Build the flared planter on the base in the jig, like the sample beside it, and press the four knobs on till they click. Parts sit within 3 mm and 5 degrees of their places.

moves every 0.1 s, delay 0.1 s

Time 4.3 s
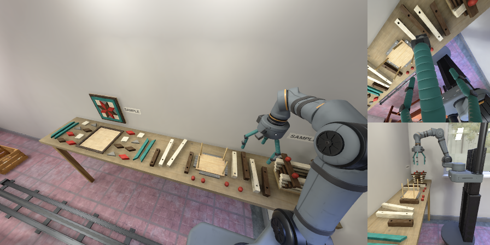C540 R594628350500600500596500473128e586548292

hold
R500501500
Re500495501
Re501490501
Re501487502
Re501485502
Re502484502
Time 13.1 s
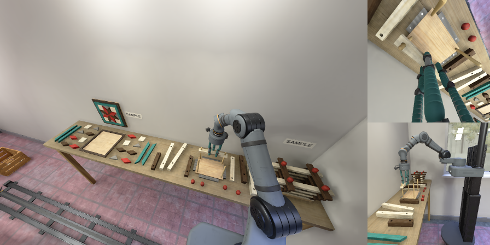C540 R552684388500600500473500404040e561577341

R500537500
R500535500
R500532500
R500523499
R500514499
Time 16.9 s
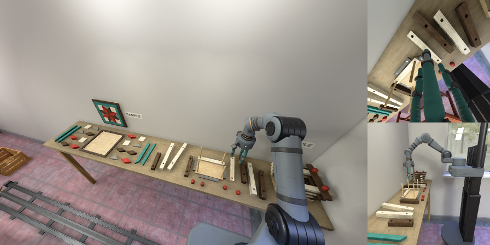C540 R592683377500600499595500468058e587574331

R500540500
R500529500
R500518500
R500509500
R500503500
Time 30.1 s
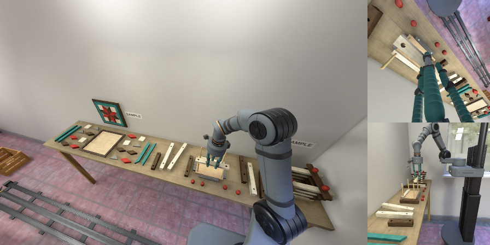C540 R544668357500600500473500404040e559556316

R505511512
R502510506
R500507502
R500507500
R500510500
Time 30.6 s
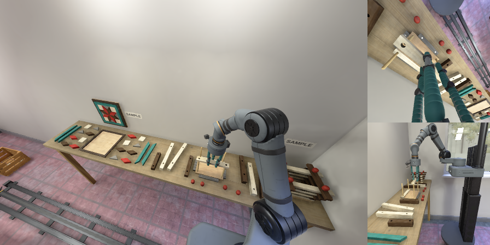C540 R545673361500600500473500404040e559559321

R500519499
R500529499
R500535500
R500537500
R501538500e497525516
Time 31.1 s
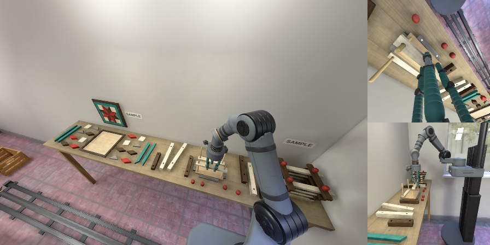C540 R545687361500600499473499404040e557565327

R501537500
R500535499
R500531500
R500523500
R500514500
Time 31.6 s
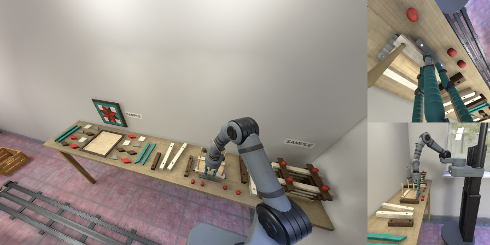C540 R545706361500600500473499404040e555579336

R500506500
hold
hold
R500502500500500500512
hold
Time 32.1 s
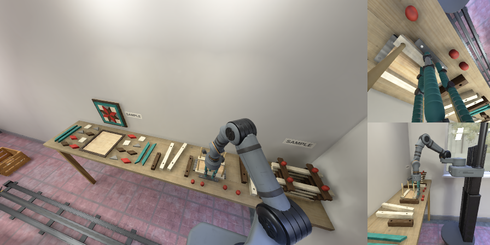C540 R545708361500600500473500404040e554582338

hold
R500500500
hold
hold
R500496500
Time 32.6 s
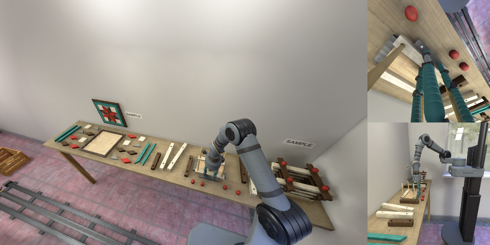C540 R545709361500600500473500404052e554582337

R500488500
R500475500500500500506
R500460500
R497450501499498500500
R492446503499495500500
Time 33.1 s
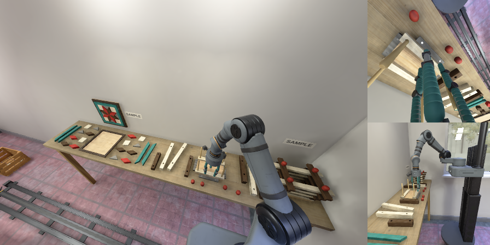C540 R545695361500600501473501404059e556574333

R481449506499489499500
R467456511499481499500
R455467515500474500500
R448477517500469500500
R444486518500467499500
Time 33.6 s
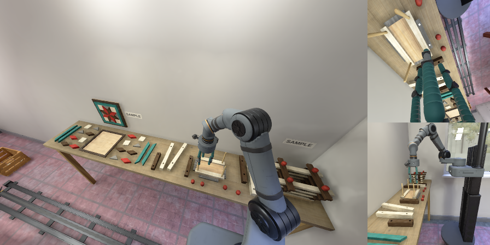C540 R529672366500600501506501400058e551562324

R443493518500467500500
R443500518500467500500
R444505519500467500500
R444510518500467500500
R445515518501467501500
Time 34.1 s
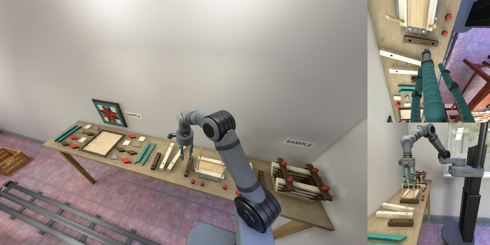C540 R498670376501600499564499423058e530570332

R447521517501468501500
R450527517501470501500
R455533515501473501500
R463538513501478501500
R474538509501484501500
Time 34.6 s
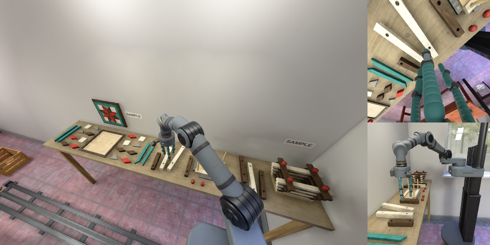C540 R471684384501600499595499469058e507589341

R485534506501490501500
R493526504
R498518503502499501500
R499510502
hold
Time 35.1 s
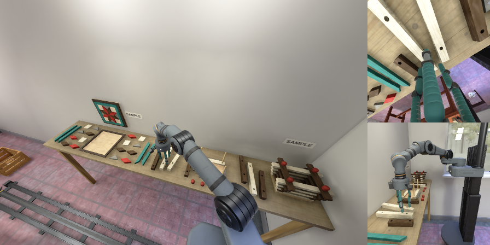C540 R465699386500600500598500482058e499604343

R500500501500500500500
hold
R500500500
B500505500
B500517500
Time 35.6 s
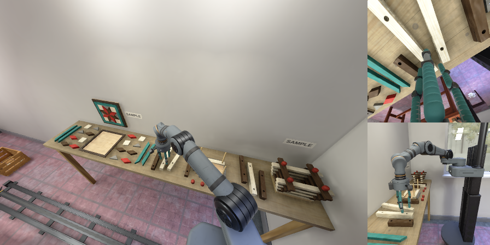C540 R465699386500600500598500482058e499605343

B500531500
B500539500
B500537500
B500524500
hold
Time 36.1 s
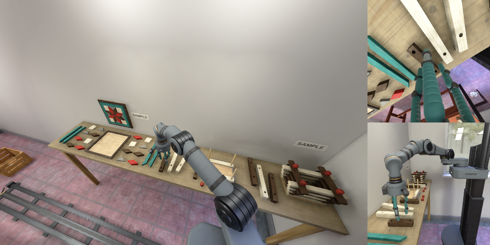C540 R465700386501600500598499482058e502605342

hold
hold
hold
hold
hold
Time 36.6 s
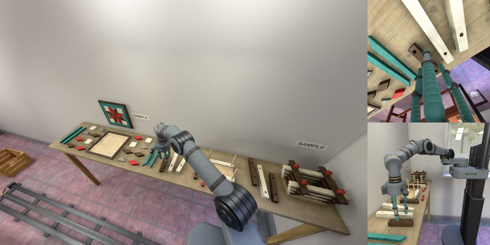C540 R465699386500600500598500482058e499605343

hold
hold
hold
hold
R497505498
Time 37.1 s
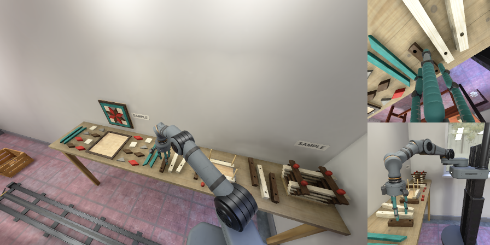C540 R465699386500600500598500482058e499605343

R495510497
R496515497
R498517499
R500514499
R500510500500500500460
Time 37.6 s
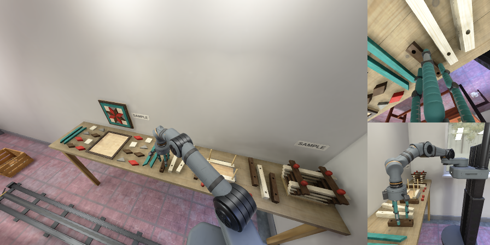C540 R463706385500600500598500482058e497609343

R500506500500500500460
R500504500500500500460
R501501501500500500460
R501500501500500500460
R500500500500500500490
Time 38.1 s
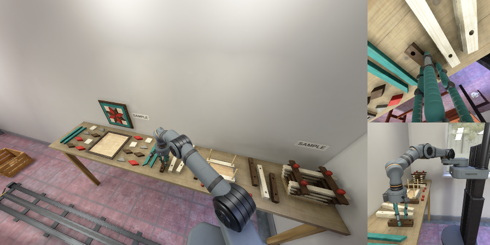C540 R463708385500600500598500482042e497612344

R499500500500500500490
R499500500500500500490
R500500500
hold
hold
R501492500
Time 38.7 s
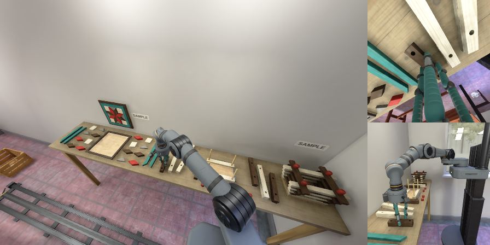C540 R463708385500600500598500482040e497612344

R503483499
R514475498
R526470496500501500500
R537470495
R543472493499501500500
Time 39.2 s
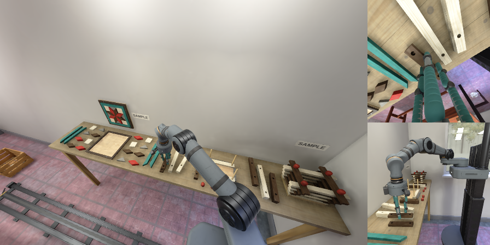C540 R469698385500600501598500481040e503600343

R545474492
R545476492499501500500
R546478492
R547479492499501499500
R548480493499501499500
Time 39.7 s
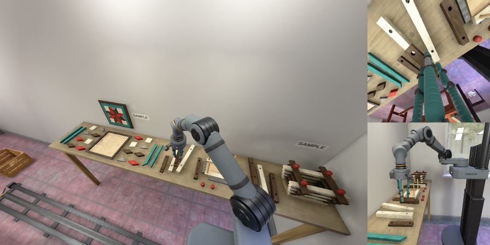C540 R493685381499600501598501480040e522581339

R548481493499501499500
R548482493499502499500
R549483493
R549485492499501500500
R549485492499501500500
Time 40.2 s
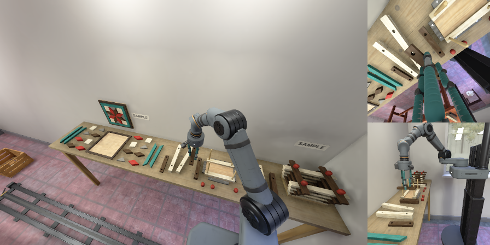C540 R520674377500600501597500477040e542568333

R549486492
R550487493499501499500
R550489493499502499500
R550491492
R550494492500501500500e532496488
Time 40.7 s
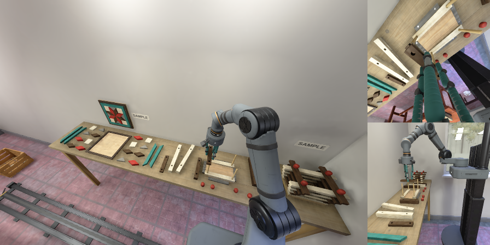C540 R547667373500600500597500475040e560561326

R549496493500501500500e531498489
R542500493
R533503495500501499500
R522504497500501499500
R513504498
